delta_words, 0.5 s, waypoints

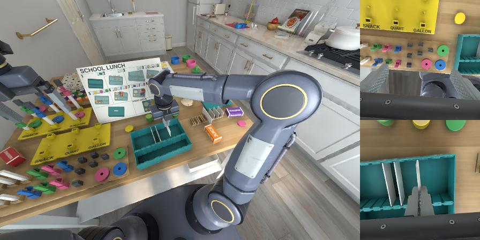R -64 442 366, -2 100 6, 92 -1 40, 2. L -395 246 242, 0 100 0, 95 0 32, 110. Base. Head -19 49. Camera 543, 0 75 66, 100 0 0

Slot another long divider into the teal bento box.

R right 1 down 11 near 1 close 1 L right 0 tipaway 0 B500500500
